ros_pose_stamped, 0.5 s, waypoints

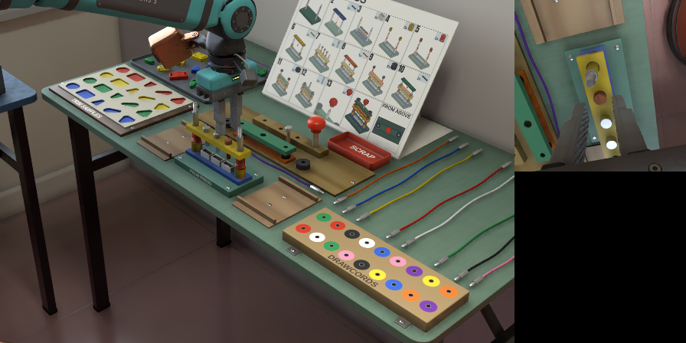R 677 4 116, 0 0 -100, -100 -4 0, 26. Base. Camera -114 -1031 811, 55 65 -52, 77 -64 1
pose: {position: {x: 0.6770, y: 0.0035, z: 0.1162}, orientation: {x: 0.723, y: -0.691, z: 0.000, w: 0.001}}
gripper: {position: 0.0259}
base: {forward: 0.0000, left: 0.0000, turn_left: 0.000}

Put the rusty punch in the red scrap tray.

pose: {position: {x: 0.6766, y: 0.0040, z: 0.0895}, orientation: {x: 0.723, y: -0.691, z: 0.000, w: 0.002}}
